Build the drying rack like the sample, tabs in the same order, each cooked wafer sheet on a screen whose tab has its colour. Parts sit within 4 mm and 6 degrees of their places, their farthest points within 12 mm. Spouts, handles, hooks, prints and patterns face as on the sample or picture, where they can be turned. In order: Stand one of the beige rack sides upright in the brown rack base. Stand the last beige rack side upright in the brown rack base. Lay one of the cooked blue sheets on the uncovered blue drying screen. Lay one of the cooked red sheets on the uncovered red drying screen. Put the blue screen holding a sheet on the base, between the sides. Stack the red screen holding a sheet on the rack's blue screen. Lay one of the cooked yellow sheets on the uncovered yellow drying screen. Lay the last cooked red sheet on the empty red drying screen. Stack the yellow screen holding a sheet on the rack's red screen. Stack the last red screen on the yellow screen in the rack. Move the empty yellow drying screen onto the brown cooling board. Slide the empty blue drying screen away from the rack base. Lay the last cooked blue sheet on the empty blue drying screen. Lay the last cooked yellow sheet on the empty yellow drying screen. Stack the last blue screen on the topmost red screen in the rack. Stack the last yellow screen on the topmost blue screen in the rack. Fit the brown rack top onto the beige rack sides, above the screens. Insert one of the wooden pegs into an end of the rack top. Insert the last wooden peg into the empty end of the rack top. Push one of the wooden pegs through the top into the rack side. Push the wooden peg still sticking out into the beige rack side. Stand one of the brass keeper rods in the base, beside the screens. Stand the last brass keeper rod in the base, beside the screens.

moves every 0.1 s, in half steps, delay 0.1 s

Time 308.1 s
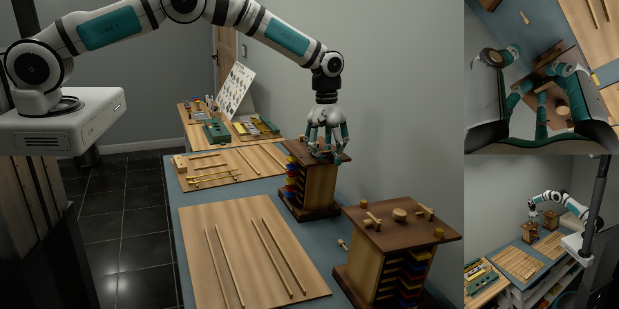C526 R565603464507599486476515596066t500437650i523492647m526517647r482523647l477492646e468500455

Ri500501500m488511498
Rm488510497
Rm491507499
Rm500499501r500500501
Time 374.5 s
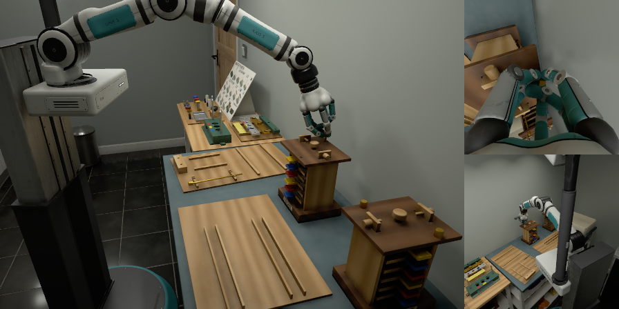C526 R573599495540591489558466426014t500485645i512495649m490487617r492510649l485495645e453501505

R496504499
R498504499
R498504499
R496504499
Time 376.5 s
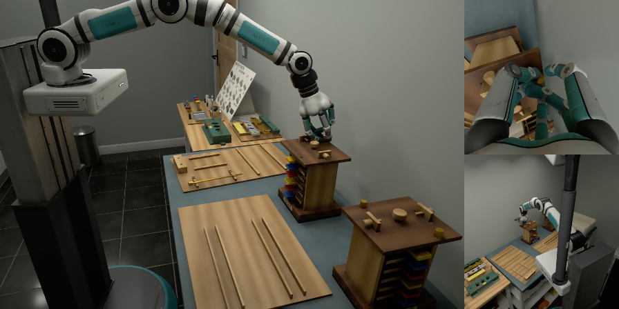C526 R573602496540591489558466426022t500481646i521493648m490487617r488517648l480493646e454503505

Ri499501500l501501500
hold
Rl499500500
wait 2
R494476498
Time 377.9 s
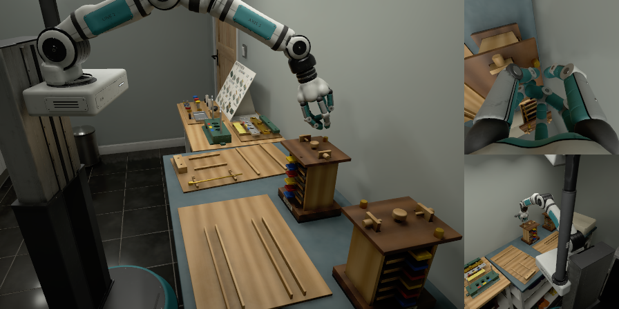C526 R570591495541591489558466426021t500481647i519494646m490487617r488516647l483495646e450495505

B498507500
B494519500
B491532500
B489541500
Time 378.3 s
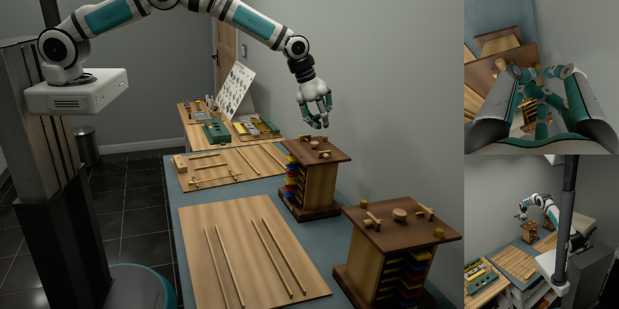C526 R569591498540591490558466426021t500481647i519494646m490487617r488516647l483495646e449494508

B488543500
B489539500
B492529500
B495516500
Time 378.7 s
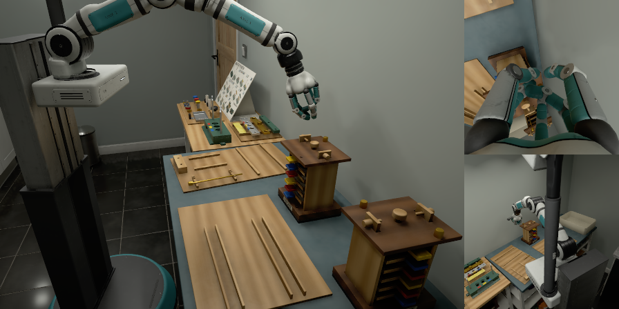C526 R565591519541591489558465426021t500481647i519494646m490487617r488516647l483495646e445494526

hold
hold
hold
hold
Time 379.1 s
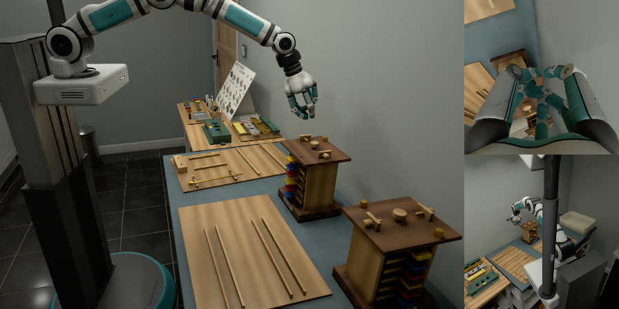C526 R564591519540591490558466426021t500481647i519494646m490487617r488516647l483495646e444495529

hold
hold
hold
hold
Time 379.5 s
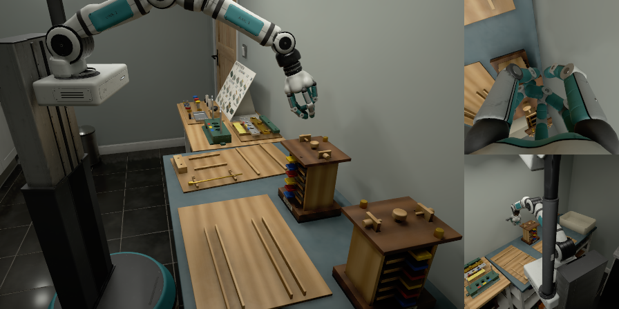C526 R564591520541591489558466426021t500481647i519494646m490487617r488516647l483495646e444494530

R482498497
R464496499
R440494500498502499500
R418496503
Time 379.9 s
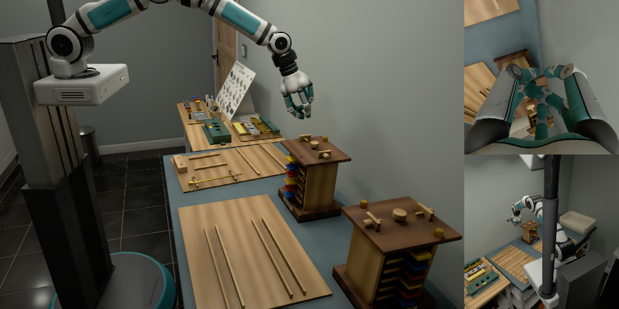C526 R559591520541591489558465426021t500481647i519494646m490487617r488516647l483495646e442491530

R397502501
R384510496502502505500
R379530481505506510500
R381548469507510516500
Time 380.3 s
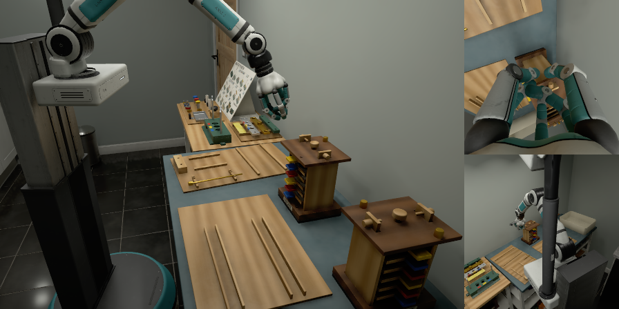C526 R537593520539591489557466425021t500481647i519494646m490487617r489516647l483495646e432475530

R385564458509514521500
R389570453512518524500
R394574453513520527500
R396576453515520527500
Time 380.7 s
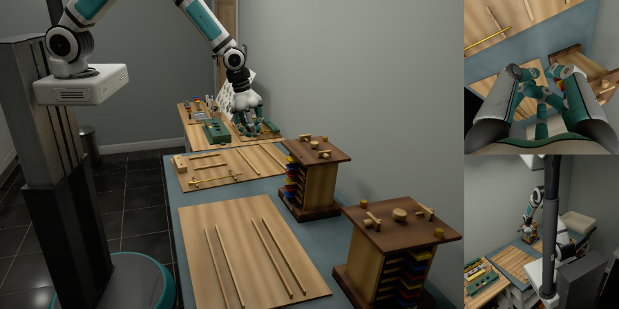C526 R513607511524597492552480417021t500481647i519494646m490487617r488516647l483495646e428471525

R394576457517522528500
R392576463522524528500
R389574470523526528500
R384570479526526527500
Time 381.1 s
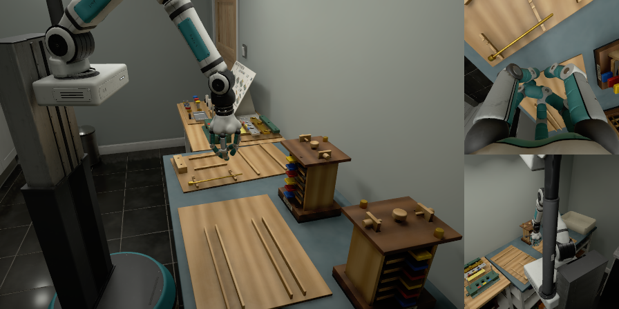C526 R489624503503600504539502408021t500481647i519494646m490487617r488516647l483495646e431476516

R380566488529528526500
R377562498531530525500
R376558510536534524500
R375552523540540524500
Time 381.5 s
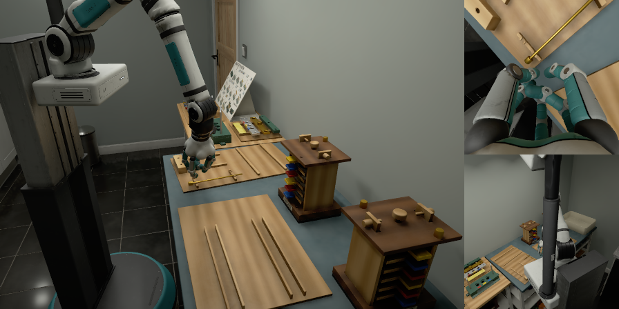C526 R467637501488597523519525405021t500481647i519494646m490487617r488516647l483495646e433484504

R378546539548546521500
R384538552552552516500
R400526558554560510500
R421516560552566505500
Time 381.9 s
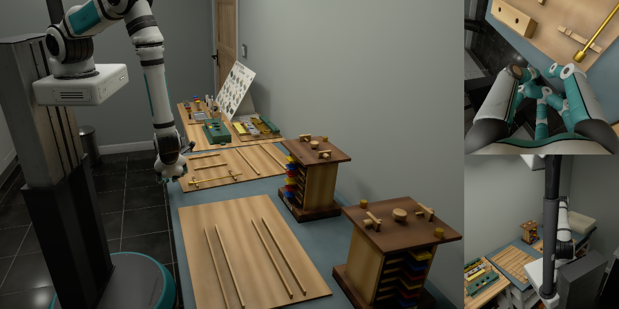C526 R438647511491577563477560423021t500481647i519494646m490487617r488516647l483495646e430496486

R449508553547570501500
R474500546541574499500
R506496530535578498500
R530496511529580503500
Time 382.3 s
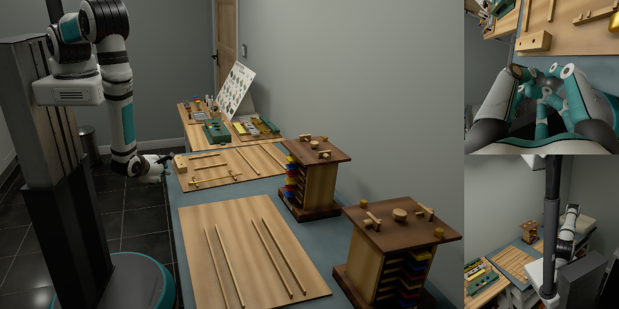C526 R430648522530552580447579468021t500481647i519494646m490487617r488516647l483495646e419512466

R546500488524580505500
R553504469521580508500
R547510450515580510500
R537514443511574511500
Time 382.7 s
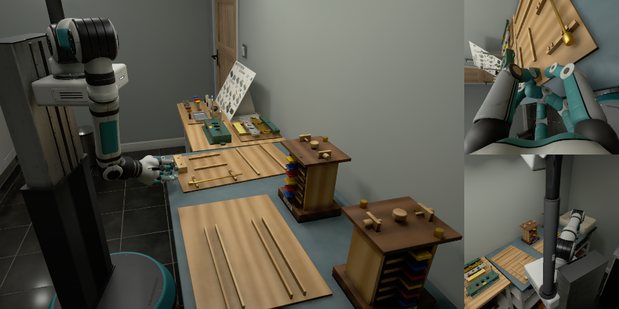C526 R440648519566543562438578512021t500481647i519494646m490487617r488516647l483495646e413522459

R522514448507558509500
R513510462504540506500
R506504479501522503500
hold
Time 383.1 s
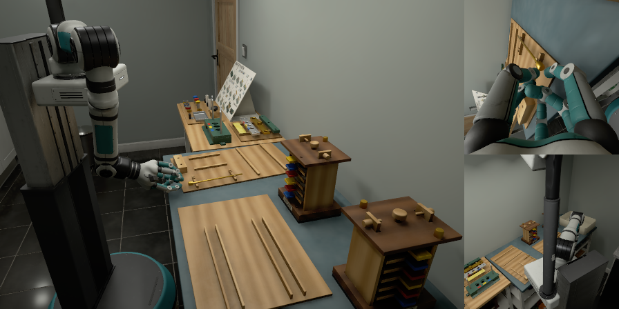C526 R447651507584545530446572544021t500481647i519494646m490487617r488516647l483495646e413527459

hold
hold
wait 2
R500500504
hold
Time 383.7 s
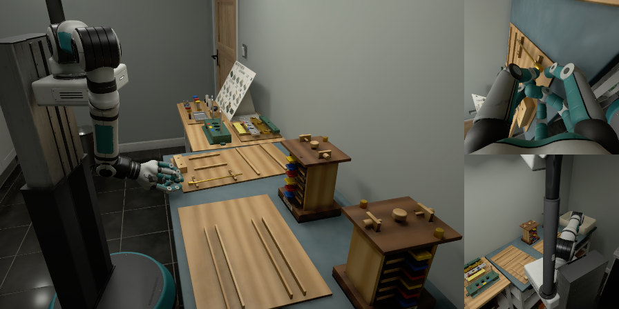C526 R447651507585545528447572544021t500481647i519494646m490487617r488516647l483495646e413527459

hold
hold
R513506505
R529514509
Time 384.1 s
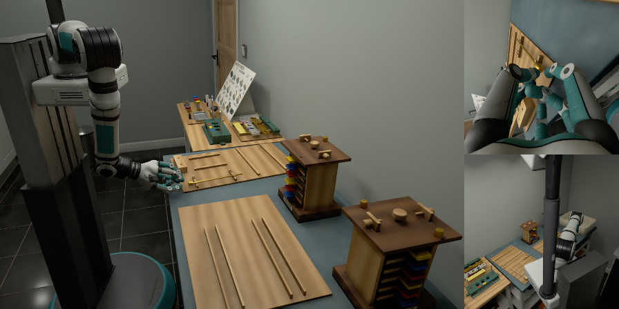C526 R447651507585545528447572544021t500481647i519494646m490487617r488516647l483495646e414528460

R534514511500498500500
R532510510
R525506507
R518502509
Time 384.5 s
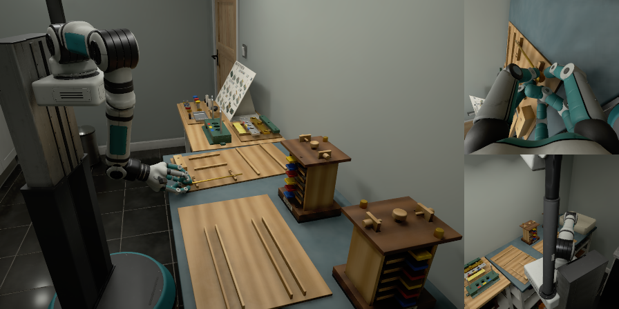C526 R455654509584545529446572544021t500481647i519494646m490487617r488516647l483495646e422529466

R509500505
hold
hold
hold
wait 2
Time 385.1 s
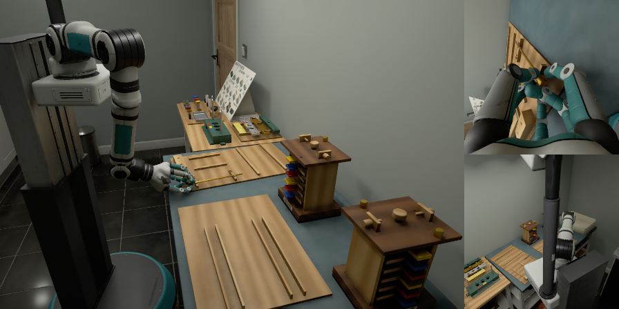C526 R456654510584545529446572544021t500481647i519494646m490487617r488516647l483495646e425529469

R498498499
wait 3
Rt500502500i490503500r506492500l502500500
hold
Rt500502500
Ri494502499r503495499
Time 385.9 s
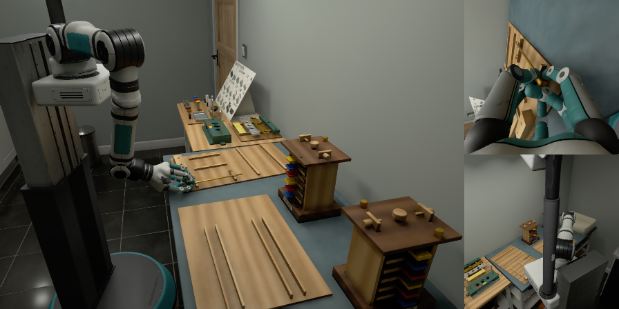C526 R456654510584545529446572544016t500483647i514495648m490487617r492512648l484495646e425529469

Ri491503497r505492497
Ri488504495r507489495
Ri485506493r510487492
Rt500502499i484507491r512486489l501501500
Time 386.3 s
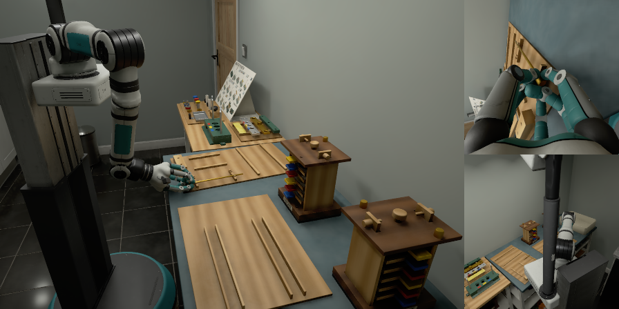C526 R456654510584545529446572544015t500483647i512495649m490487617r491510649l484494647e425529469

Rt500503498i483509489r513487489l502502500
Rt500505498i485509490r514488490l503503500
hold
hold
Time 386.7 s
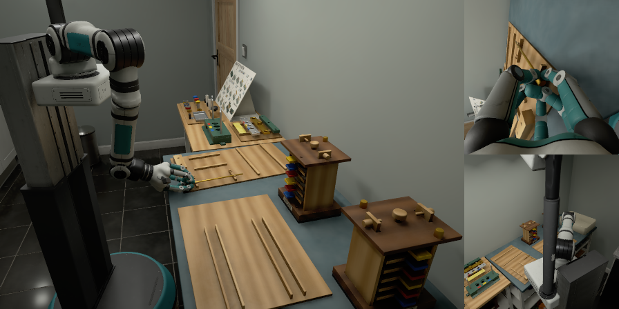C526 R456654510584545529446572544014t500484646i512496649m490487617r492510649l484496648e425529469

R498490499498498506500
R501480496496498511500
R506470496494496515500
R508462495492494521500
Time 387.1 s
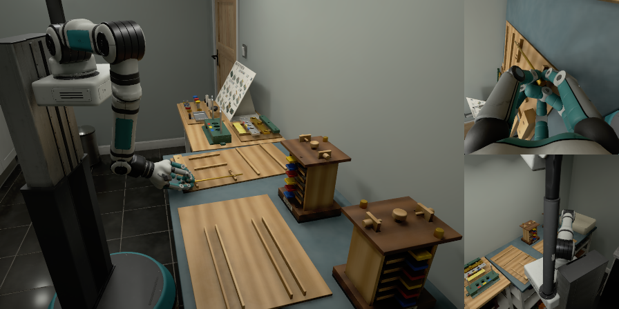C526 R457653509582549529443570542014t500485646i512496649m490487617r492511649l484496648e426525470

R513452494490494526500
R515444495489494530500
R520440497487492534500
R527438497486490535500
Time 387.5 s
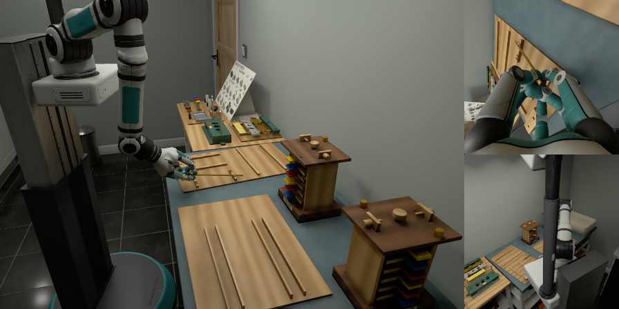C526 R460642508568567528427560533014t500485646i512496649m490487617r492511649l484497648e428503479

R538434495484486537500
R543434493484480537500
R542446491486478531500
R536460490489480524500
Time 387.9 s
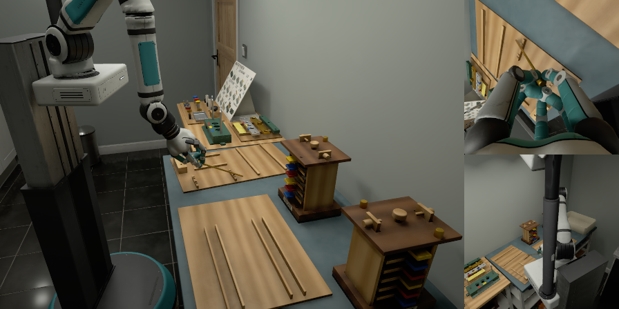C526 R467629507545586526411541518014t500485646i512497649m490487617r492511649l484496648e424477497

R532468489489484517500
R530470488488486515500
R528474494489486513500
R528476500491486512500
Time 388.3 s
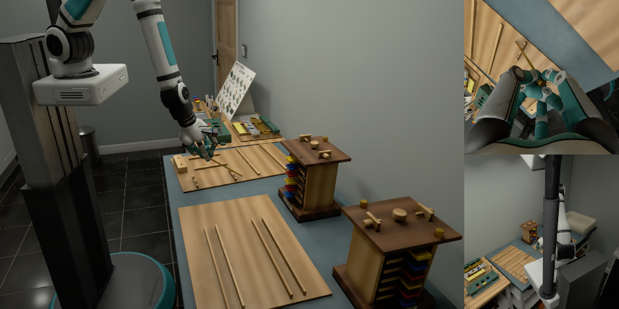C526 R474623505530593523405531503014t500485646i512497649m490487617r492511649l484497648e421470505

R527478502491486513500
R530476501489484513500
R534474500488480515500
R540472501485476516500
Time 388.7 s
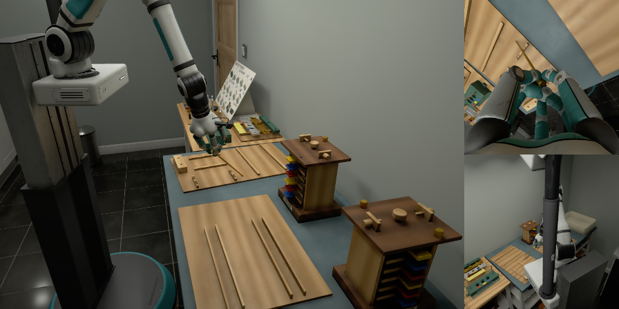C526 R480619505521596519403523492014t500485646i512497649m490487617r492511649l484497648e422469510

R549470506478470517500
R557466513473464520500
R565460525466454521500
R569454537462442520500
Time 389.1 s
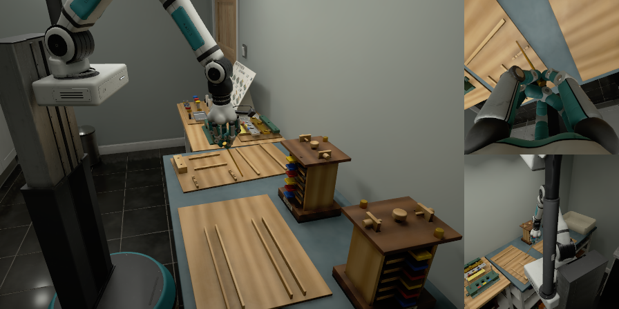C526 R492612507503600504407505464014t500485646i512497649m490487617r492511649l484497648e425470517

R562450550459434516500
R549450557459434512500
R531450559464440505500
R516452553470450501500
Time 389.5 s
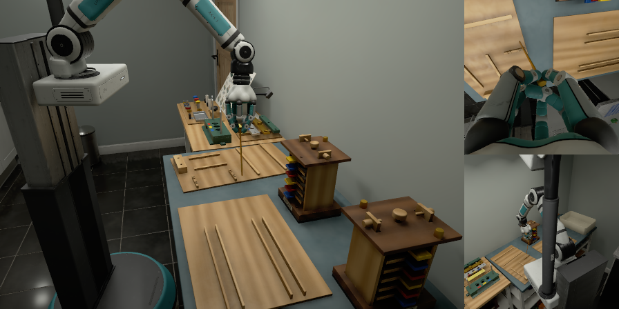C526 R505601517498597474434479428014t500486646i512497649m490487617r492511649l484497648e430473531

R506460541477464500500
R503472527485474501500
R501484513492486499500
hold
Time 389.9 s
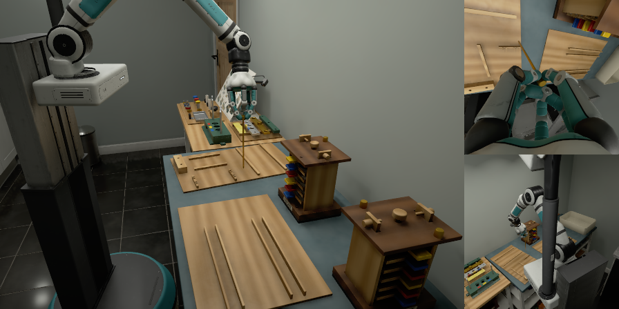C526 R507594525506591460453467418014t500486646i512497649m490487617r492511649l484497648e427470540

hold
hold
hold
hold
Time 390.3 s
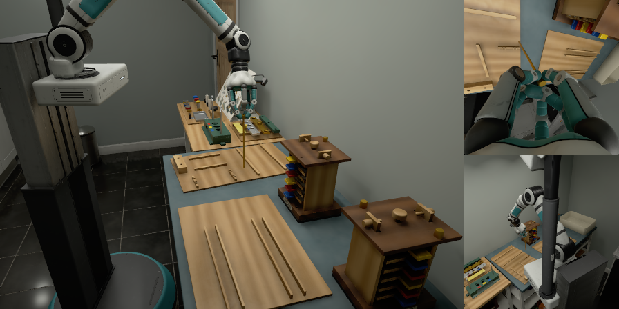C526 R507594526507591459453467418014t500486646i512497649m490487617r492511649l484497648e426470541

R495498496
hold
R498498495
R499498497
hold
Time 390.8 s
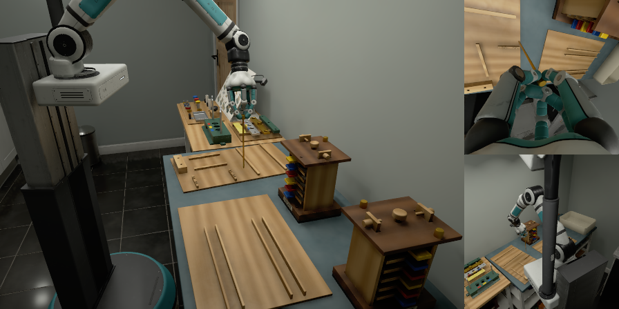C526 R507594525507591459453467418014t500486646i512497649m490487617r492511649l484497648e426469541

R499496497500498500500
R502484488500494500500
R511470476500488500500
R521450463500480500500
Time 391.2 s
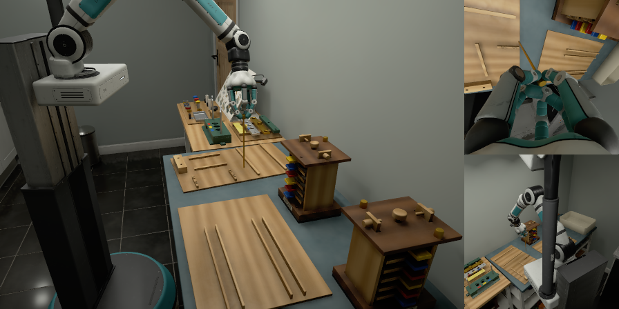C526 R507594525507591459454467417014t500486646i512497649m490487617r492511649l484497648e426469540

R529432451500472500500
R536416439502466501500
R542406430502462501500
R547402424500460500500
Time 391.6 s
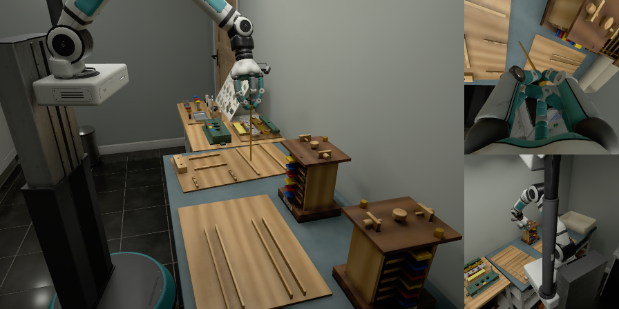C526 R514580515514591462472467410014t500486646i512497649m490487617r492511649l484497648e421464535

R549404422500458500500
R552414421501454503500
R553424418501452503500
R553438411500450500500
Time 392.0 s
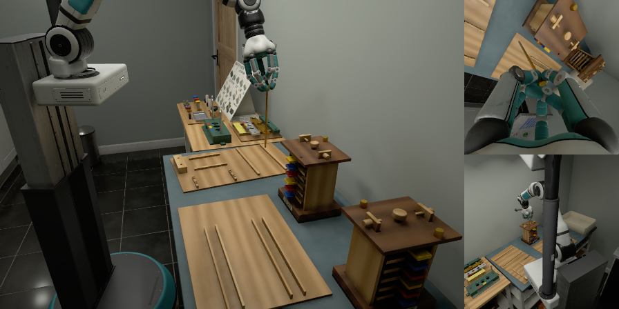C526 R524562501524592468497468405014t500486646i512497649m490487617r492511649l484497648e417461527

R552450409497448497500
R552460411497448497500
R551466412498450499500
R547480422500456500500
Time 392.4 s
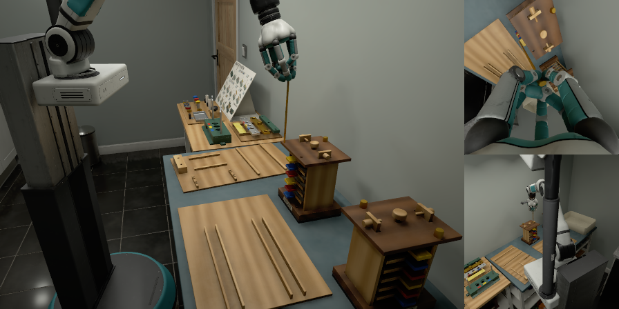C526 R538549481535592480536467413014t500486646i512497649m490487617r492511649l484497648e421466518

R539492438500464500500
R523510464499478497500
R506526483499490497500
R499522497
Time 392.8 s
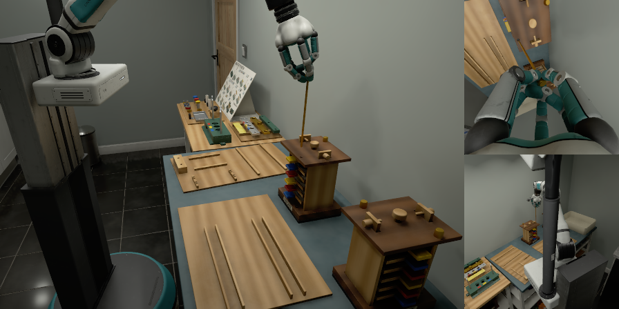C526 R547547468538592489557467425014t500486646i512497649m490487617r492511649l484497648e428475509

hold
hold
hold
hold
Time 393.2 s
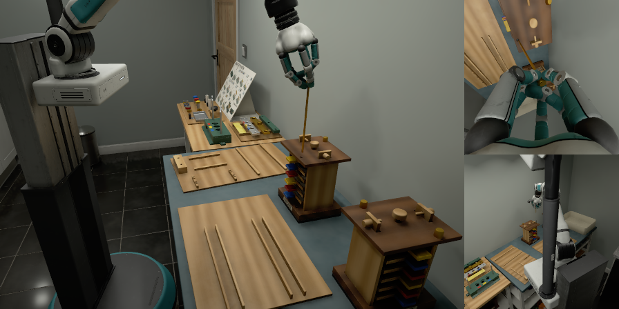C526 R548551467539592490558467426014t500486646i512497649m490487617r492511649l484497648e428476509

hold
R497496503
hold
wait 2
R498500499
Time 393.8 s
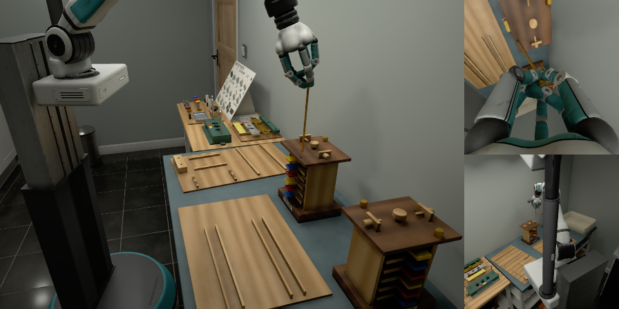C526 R547550468539591490558467426014t500486646i512497649m490487617r492511649l484497648e428476509

R498504499499500502500
R498506499
R498508499
R496508500
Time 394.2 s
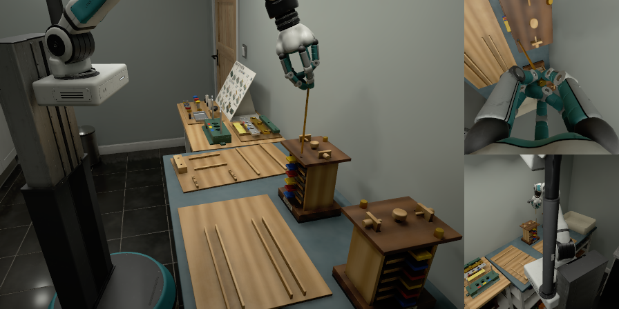C526 R548552468538592489558467426014t500486646i512497649m490487617r492511649l484497648e429477509

R496506500
R496504500
R498504499
R498502499
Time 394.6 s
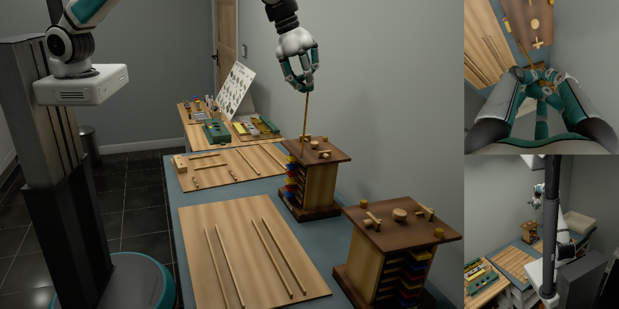C526 R548554468538592489558467426014t500486646i512497649m490487617r492511649l484497648e429477509

R497502501
R496502500
R496502500
R496502499
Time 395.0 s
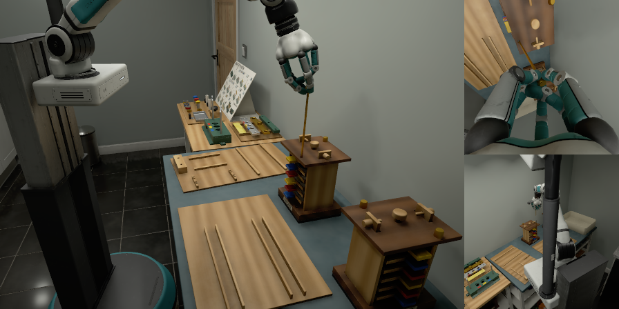C526 R548555468538592489558467426014t500486646i512497649m490487617r492511649l484497648e429477509

R498504499
hold
R497500501
hold
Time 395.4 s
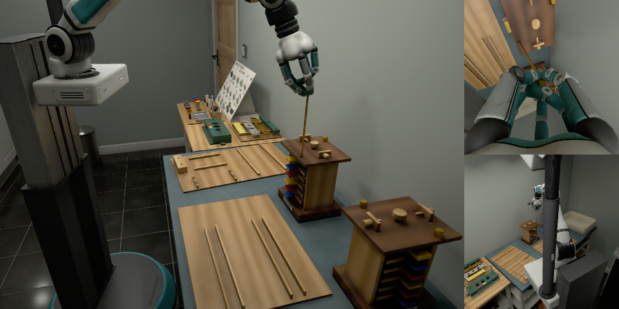C526 R548556467538592489558467426014t500486646i512497649m490487617r492511649l484497648e429478508

hold
hold
R496516500
R496536500
R498556499
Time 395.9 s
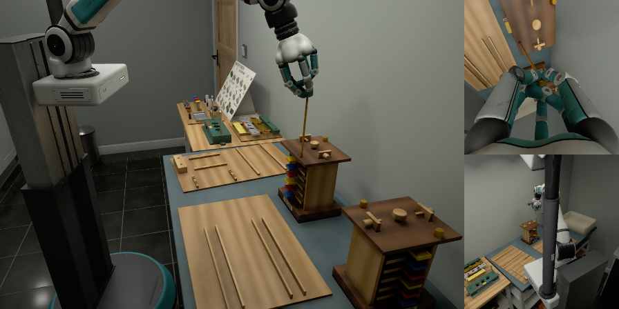C526 R547558468538592489558467426014t500486646i512497649m490487617r492511649l484497648e430478508

R498566499
R496576500
R496580500
R498572499
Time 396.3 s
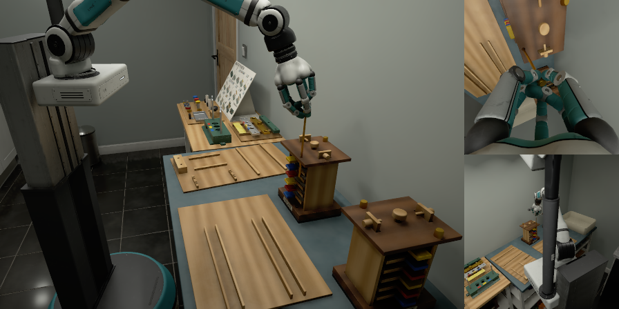C526 R547574468538592489558467426014t500486646i512497649m490487617r492511649l484497648e432482507

R497564501
R497556501
R496554500
R496548499
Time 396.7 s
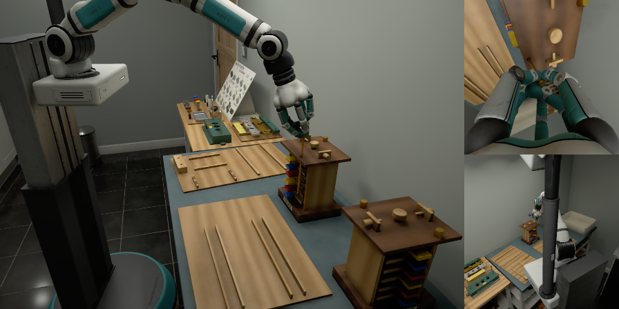C526 R548588468538592489558467426014t500486646i512497649m490487617r492511649l484497648e436487506

R498540499
R497532501
R497526501
R497514501
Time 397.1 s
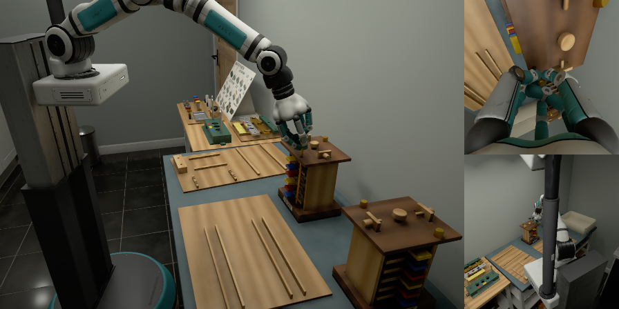C526 R548597467538592489558467426014t500486646i512497649m490487617r492511649l484497648e438492505

hold
hold
hold
R498498499
